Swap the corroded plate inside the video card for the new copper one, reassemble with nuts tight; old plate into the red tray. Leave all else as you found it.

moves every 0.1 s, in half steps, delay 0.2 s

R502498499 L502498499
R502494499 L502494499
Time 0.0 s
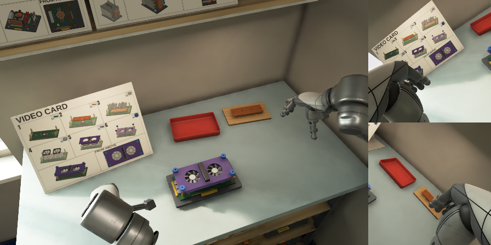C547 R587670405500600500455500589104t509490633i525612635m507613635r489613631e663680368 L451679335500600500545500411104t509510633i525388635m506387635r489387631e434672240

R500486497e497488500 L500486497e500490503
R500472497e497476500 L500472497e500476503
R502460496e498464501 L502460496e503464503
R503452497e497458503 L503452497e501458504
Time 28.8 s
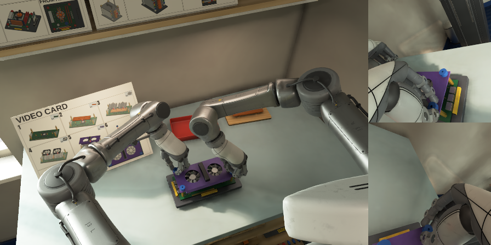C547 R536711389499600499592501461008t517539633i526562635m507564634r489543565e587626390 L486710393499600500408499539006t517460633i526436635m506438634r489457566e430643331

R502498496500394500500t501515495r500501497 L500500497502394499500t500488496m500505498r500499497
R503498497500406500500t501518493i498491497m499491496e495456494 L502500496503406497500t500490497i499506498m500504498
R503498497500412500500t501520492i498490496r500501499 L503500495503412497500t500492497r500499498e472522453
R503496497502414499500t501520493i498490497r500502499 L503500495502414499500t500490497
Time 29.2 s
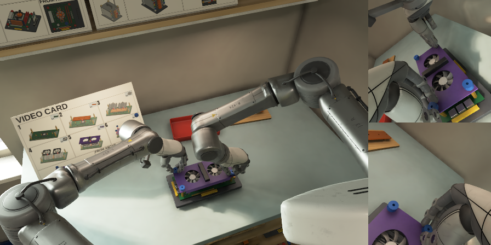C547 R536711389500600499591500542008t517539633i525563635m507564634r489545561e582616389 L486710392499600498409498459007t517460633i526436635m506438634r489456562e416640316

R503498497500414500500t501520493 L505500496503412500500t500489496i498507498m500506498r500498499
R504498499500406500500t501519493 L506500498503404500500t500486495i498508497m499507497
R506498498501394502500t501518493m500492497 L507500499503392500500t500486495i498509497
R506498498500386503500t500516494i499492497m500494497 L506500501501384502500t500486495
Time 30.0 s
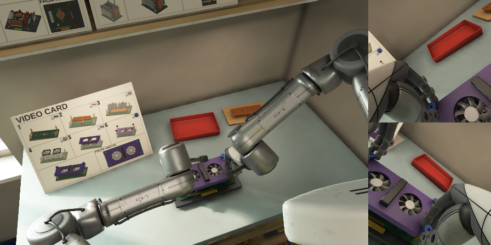C547 R536711388501600500460501592008t517539634i525563635m506564634r489547560e599598387 L487710392502600499539499408007t517461633i525437635m506438634r489453560e422665313

R504498499500462503500t500500499 L504498499499460506500t500500499i500499500m500499500e540508530
Rt500499500i500501500e514506501 Li500499500m500499500
R499498498t500499500m500501499 L499498498t500501500i500498500m500499500
R499496498500534500500t499495501i499505500m500505500r500499501 L499496498500532500500t499503500i500495500m500495500
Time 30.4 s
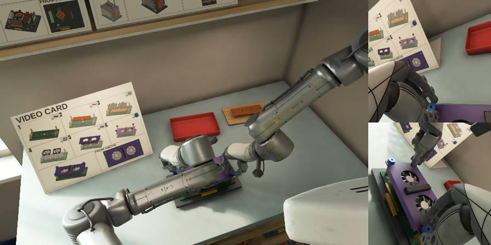C547 R537710388500600500420500561012t516537633i525565635m506566635r489547560e609591385 L487710392500600500579500439011t516463633i526435635m506436634r489453560e436673324

R499498498500580500500t499493500i500506499m500507500r500498505 L499496498500580500500t499504500e430458459
R496500495500610500500i500504500m501504501r500497507 L497498497500610500500t500502500i500498500
R496498495500618500500t500497500r500497507 L496498495500616497500t500502500i500499500r500502505e414438436
R497500497502618499500r500499506 L496498495500618497500t500502501m501499501r500501506
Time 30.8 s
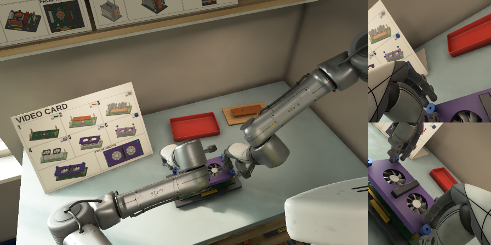C547 R537710389500600499450501587023t515532634i525570635m506571635r489545563e609596387 L487710392499600499550500413019t516466633i526430635m506432634r489453560e430668320

R499500498500618497500i501500500m500499500e416548504 L496496495500620497500m501499501r500501506
R499500498500612497500 L499496498502612496500t500502501m501499501r500501505
R500500497500598497500r500500501e441532497 L499496498501596494500m500499500r500502504
R502500499502590499500 L498496501499588496500r500501503
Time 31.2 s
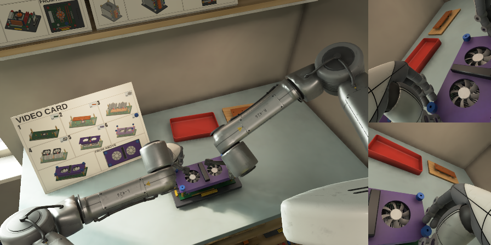C547 R536710389499600499536501593024t515530634i526570635m507571635r489544570e593607389 L486711392498600499463498407022t515469634i526430635m507430635r489455567e414653309

R500500500502586499500 L498494501500584497500
R502500499500582500500 L500494503500582497500r500500501
R502500499500582500500 L504494502499584498500e533530540
R503500500500596500500 L506494501499596498500e547564549
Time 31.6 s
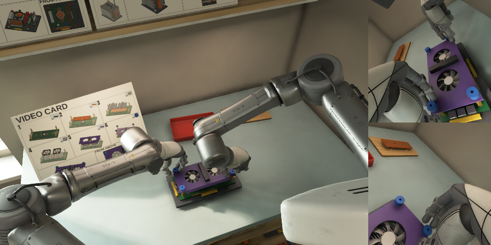C547 R536710389500600500587500549024t515530634i526571635m507570635r489544571e584614389 L485711392499600500413499450023t515469634i526430635m507429635r489456570e413636312

R501500502500610500500t500501500i500499500m500499500 L504498499497610500500t500498500m500501500
R504502502498614501500t501504500i500495500m500496500 L506498501497618500500t501495500i500503500m500504500
R506502501498608501500m500496500 L508496501497612500500
R506500501500568500500t501504500i500495500m500496500 L509496498497570500500t501495500i500503500m500504500e564500556
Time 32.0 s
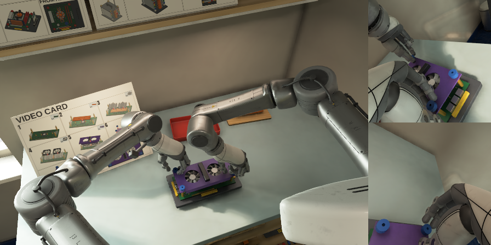C547 R535710389501600500597500475023t515531634i526570635m507570635r489544571e584624390 L485711392500600501403499523022t515468634i526430635m507430635r489456571e422643323

R503498497500522500500t500503500m500496500 L505496496498524501500i500504500m500498500
Rt500503500m500501500
Rt500501500i499499500m500499500 Lt500493498m500504499
Rt501511497i499494498m500495498r500500498 Lt502482494i498506498m500511497r500500497
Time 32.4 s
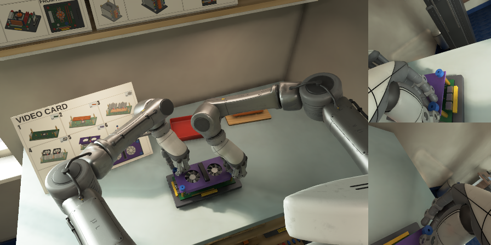C547 R536710389501600500579499438013t516535634i526564635m507565635r489544571e589630391 L487710393501600500421500561014t516463634i526434635m507432635r489456571e433644333

Rt501518494i498490497m500491496r500500497 Lt502481493i498507497m500511496
Rt500509497i499494498m500496498r500500497 Lt501484494i498508497r500500497
R502498499t500510496i499494498m500495498r500500497 L503500497t501483494i499509497m499508497r500500497
Rt500512495i498493497r500500497 Lt501484494r500500497
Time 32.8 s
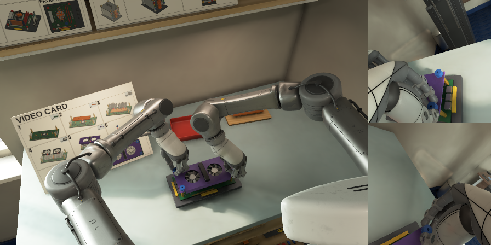C547 R536710389501600500579499439009t517538633i526563635m507563634r489544569e590630391 L486710393500600500421500561008t517460633i525435635m507436634r489456568e434644334

Rt501514495i498492497m499494497r500500497 Lt501483494r500499497
Rt501516495i498490497m499492497r500501497 Lt501482493r500499497
Rt501515495r500501497 Lt501481493m500508497r500499497
R502498499501474502500t501515495r500501497 L502500499500474500500t501482493m500507497r500499497
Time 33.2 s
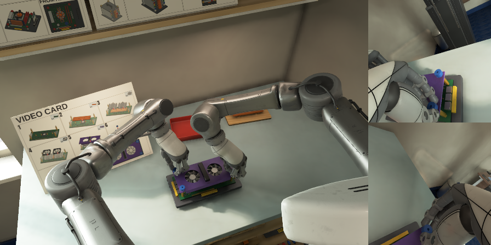C547 R536711389501600500579499439009t517538633i525563635m506563634r489544565e590630391 L486711393500600500421500561007t517460634i526436635m506437634r489456565e434644334

R500498497501426502500t501515495 L503500497500426500500t501483494
R499498496500394500500t500514495m500494497r500501498e461458493 L500498497501392502500t500485495i498507498m500506498r500499498e426494431
R499498496500382500500t500515495 L499500496501382502500t500485495m500505498r500499499
R500498497500388500500t500515495m500494497r500502499 L500500497502388499500t500487495i499506498
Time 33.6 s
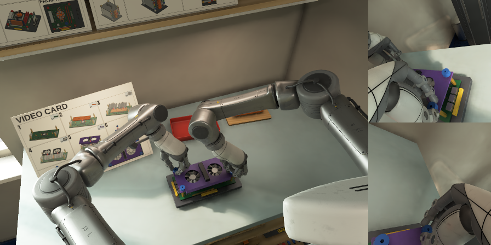C547 R536710389500600500596500471008t517539633i526563635m506562634r489545562e587627390 L486711393499600500404499529007t517460634i526436635m506437634r489455561e428644329

R503498497500402500500t500515495 L503500497503400497500t500489496m500505498
R503498497500410500500t500513496i498491497m500495498 L503500497503410497500t499490496i499505498m500504498e467512450
R502498499500412500500t500512496i498492497 L505500496503412497500t499489496
R503498497500410500500t500512496i499493497m500496498 L505500496502410499500t500486495i499505498m500505498
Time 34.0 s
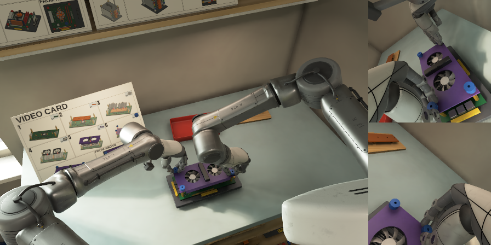C547 R536710389500600500587500548008t517538633i526563635m506562634r489547560e584617389 L486710392498600499413498451008t517460634i526436635m507437634r489454560e415640314

R503498497501408502500t499510497m500496499 L506500498503406500500t500481493i498508497m500508497
R503498497501398502500t499511497e544454498 L507500499503396500500t501478491i498511496m499510495
R503498497500388500500t500512496m500496498 L506500501503386500500t501478491m499510496
R503498497500384500500t500512496 L506500501503382500500t501478491i498510497
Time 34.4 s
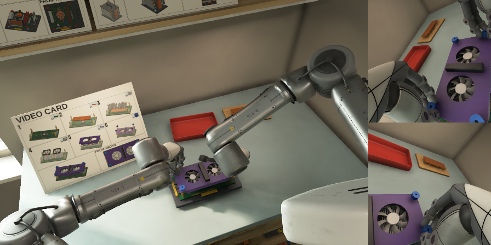C547 R536710389500600500534500594008t517538633i526562635m506563635r489547560e589609389 L486711392500600498465498406008t517460633i525436634m507437634r489454560e413652307

R504498499498384501500t500508498i499496499m500497499e583460492 L507498502501382502500t500485495i499506498m500506498
R503498500498386501500t500502500i500499500m500499500 L505500503500382503500t500497499i500501499m500501499e598556573
R504498499500400503500t500499500i500501500m500500501 L504500502500394503500t500501500i500499500m500499500e591536568
R504498499500444503500m500501500 L504498499499440506500
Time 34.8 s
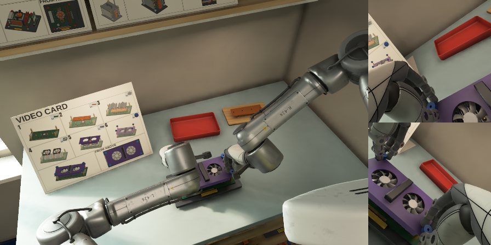C547 R536710388501600500448501585009t516538634i526563635m506563635r489547560e604598388 L487711392502600500551499414007t517460633i525437634m506437634r489454560e425669315

R503498500498482501500t500499500m500501500 Li500499500m500499500
Rt500499500i500500499m500502500 Lt500500499i500499500
R499498498498518501500t499496500i500503500m500504500 L499498498500514500500t500503500i500496500m500497500
R499498498500562500500t499495500i499506500m500507500r500498504e479530512 L499498498500558500500i500495500m501496500
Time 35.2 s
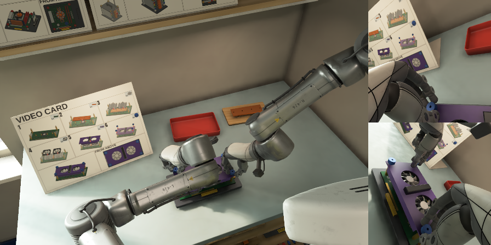C547 R537710389500600500420500560012t516536634i526565635m506564635r489547560e611593386 L487711392500600500579500438011t516462634i526435634m506435634r489454560e437674324

R497498497500600500500m500505500r500497507 L497498497500600500500i500497500
R495498497500616500500r500497507e425548515 L496496495502616499500t500501500i500501500e409442435
R495500497502618499500r500499506 L496496495500618497500t500502500i500501500r500501503
R496500498502618496500r500500504 L496496495500618497500t499503500i500500501r500502506e433426449
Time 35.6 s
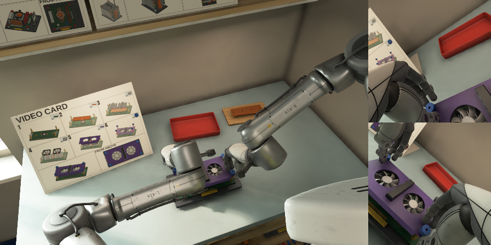C547 R537710389499600499462501593023t515531634i525570635m506571635r489544566e607598388 L488711392499600499537499407018t516465634i526431634m507431634r489454560e428668318

R499500498500616497500r500500503 L496496498502614496500t499503501i500498501m500499501r500503507
R500500497500604497500 L497496500501602494500r500501507
R502500499500592497500 L498496501499592496500t500502500
R502500499502586499500 L498496501500586497500t500501500i500499500r500500502
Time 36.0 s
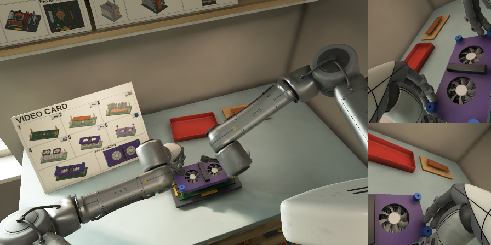C547 R536710389499600499547501588023t515531634i525571635m506571635r489544571e591608389 L487711392498600499453499412021t515468634i526431635m507430635r489457567e413652308

R502500499500584500500 L498496501500584497500
R502500499500584500500 L500494503499584498500e529508539
R501500502500594500500 L504494502499594498500e545554549
R503500500499606498500e498534501 L504498499497608500500t500499500m500501500r500500501
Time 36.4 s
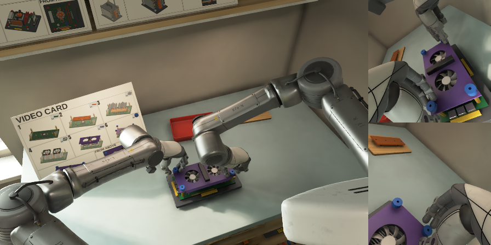C547 R536710389500600500591500541023t515531634i525571635m506571635r489544571e584617389 L486711392499600500409499459023t515469634i525430635m507430635r489456570e414636313

R504500502500614500500t500503500i500497500m501496500e507524502 L504498499497616500500t501496500i500504500m500504500
R504500502501614502500t501504500i500496500 L506496501497616500500t501495500m500505500
R506500501498582501500i500496500m500495500 L507496499497584500500i500505500m500505500
R506500501498534501500t501503500i500496500m500496500 L506496498497536503500t500499500i500500499m500501500
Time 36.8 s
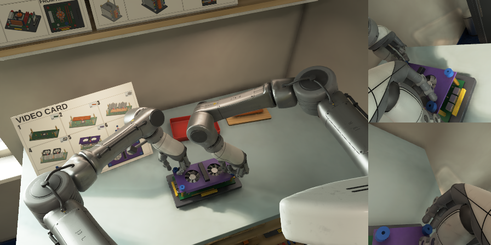C547 R535710389501600501592500461020t516532634i525569635m507569635r489544571e584624390 L486711393500600501408500539019t516467634i526432635m507432635r489457571e425644326

R500498497t500499500i500501500m500499500 Lt501492498i499504499m500504498r500500499
Rt500507498i500498499m500497498r500500499 L497496497t502481494i499509497m500509496r500500497
Rt501516494i499493497m499492496r500500497 Lt503474490i498513496m499512494
Rt502525490i498488496m499488494 Lt502479492i498510497m499510496r500500497
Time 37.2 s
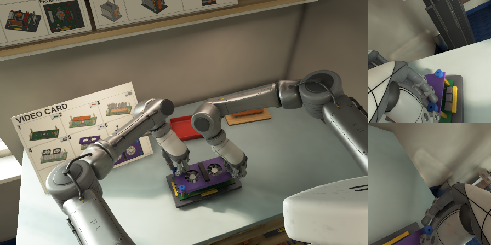C547 R536710389501600500579499438015t516535634i525566635m507566636r489544571e589628391 L486711393500600500421500562011t516463634i525435635m507436635r489456570e434645334

Rt501517494i499492498m499490496r500500497 Lt502480492i498510497m499510496r500500497
Rt500513496i499494499m500491497r500500497 Lt501485495i499508498m500508497r500500497
Rt500513496i499494498r500500497 Lt500487495m500507497r500499497
Rt500513495r500500497 Lt500489496i499506498m500506498r500499497
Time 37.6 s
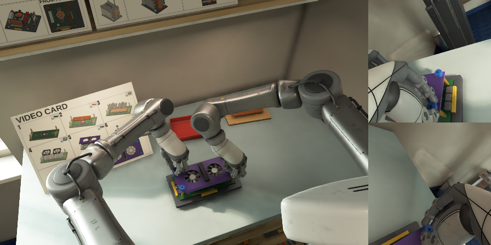C547 R536710389500600500579500438008t517540633i525563634m506565635r489544568e589628391 L486711393500600499421500562007t517460633i525436635m506437634r489456566e434645334

Rt500514495r500501497 Lt500491497i499505498m500504498r500499497
Rt500514495r500501497 Lt500493498i499504499r500499497
R502498499500484500500t500514495r500501497 L502498499500484500500t500494498i499503499m500503499
R500498497500440500500t500514495r500501498 L500498497501440502500t500494498r500499498
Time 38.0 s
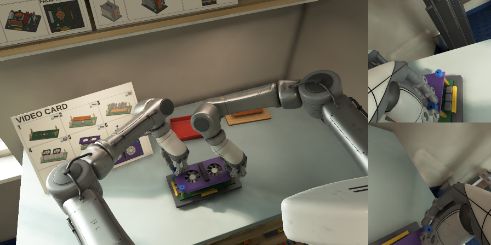C547 R536710389500600500579500438008t517539633i525563634m507565635r489544563e589628391 L486711393500600499421500562008t517461634i526436635m506437635r489455562e434645334

R499498496501402502500t500514495i499495498r500501498e461462490 L499498496503400500500t500494498r500499499e427500433
R498498494500386500500t500516494i499494498m499490495r500501499 L498498494502386499500t500492498i499504499
R499498496500386500500t501518492i499492497m499489494 L497498497502386499500t500490497i499506498m500505498
R502498496500396500500t501521491i498491496m499488494 L500498497502396499500t500487496i499507498m500507497e449478441
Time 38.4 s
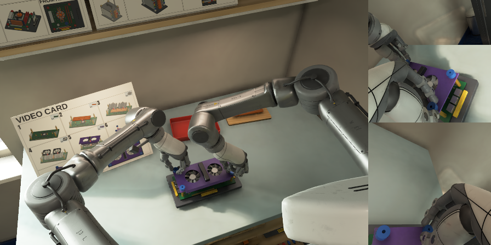C547 R536710389499600500599500486008t517540633i525563634m507565635r489546561e585623390 L486710393499600499401499513009t517462634i526436635m506437635r489454560e425644326

R503498497502404499500t501521491 L502498496502404499500t500489496m500506497e463500448
R503498497502410499500t501522492i498490497m500487495 L503500495503410500500t500490497
R505498496500410500500t501522491i499491497 L503498495504410499500t500492497i498506498m500505498e490564462
R505498496500408500500t501522491i499492498m501487494 L505498496504408499500t499493498i498505498
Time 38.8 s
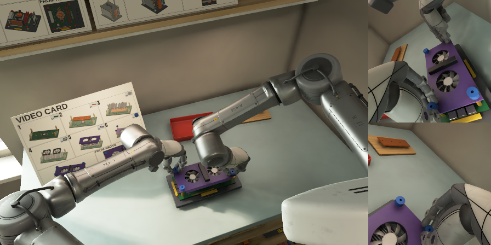C547 R535711389500600500580500560007t517540633i525562633m505564634r489546560e582614388 L486710392499600498420498440008t517461633i526436635m507437635r489454560e414642312

R506498498500398500500t500521491e543456499 L506500498503398500500t499493498i499505498m500504498
R506498498500388503500t500520492i498494498m500487494 L506500501501388502500t500492498
R506498498500384503500t500518493i499496498m499489495 L506498501501380502500t500491497
R507498499498384501500t500513496i499497499m499492497e582458493 L506498501501380504500t500493498i499503499m500503499
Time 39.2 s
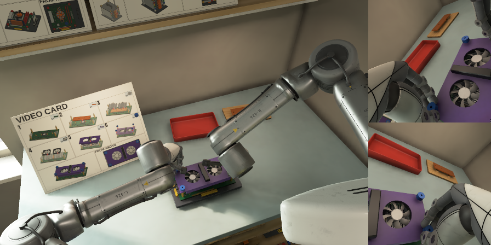C547 R536710389501600500518500598006t517540633i525560634m507565635r489546560e589604388 L487711392501600499481499402009t517462634i525437635m507437635r489454560e414657307

R506500501500382500500t500505499i500499500m500497499 L504498502501382504500t500497499i500501500m500501500
R506498501500390503500t500500499i501500500m501500500 L504498502500390503500t500500499i500499500m500499500e594538571
R506498501500432503500t500500499i500501500m501501500 L506498501498430504500t500500499
Rm501501500e517498499 Lt500500499i500498500m500499500
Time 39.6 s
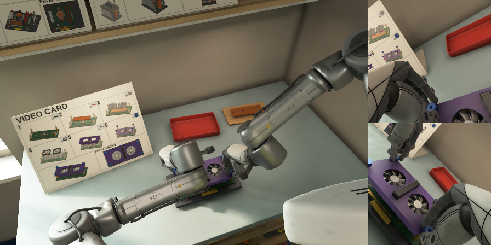C547 R536710388501600500435501576008t517538633i525561634m506564635r489546560e605595387 L487710392502600500565499424010t516463634i526437635m507437635r489454560e430673317

R502498499498498501500t500501500i499501500m500501500e513508503 Lt500501500i500498500m500500499
R500498497498508501500t500499500i500503500m500503500e512516506 L500496497500508503500t500503500i500496500m500497499
R500498500500550500500t500497500i500505500m500505500e493534511 L499496498501550502500t499505501i500496500m500494500r500501503
R499498498500596500500 L499498498500594500500i500496501r500502506
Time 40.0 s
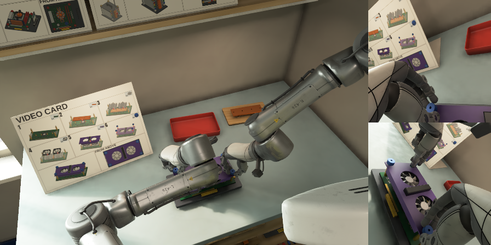C547 R536710388500600500421500562012t516537633i525563634m507567635r489546560e610592386 L487710392501600499578499438014t516465633i526434635m507435635r489454560e438675323

R496498495500616500500m500502500e431550517 L496498495500614500500r500502508e404440436
R495498497500618500500t500498500r500499503 L495498494500618497500r500502507
R496500498502618499500t500498501i500502501r500499506 L495498494500618497500r500501505
R500502497500616497500t499497501r500499506e420550503 L497498497500616497500
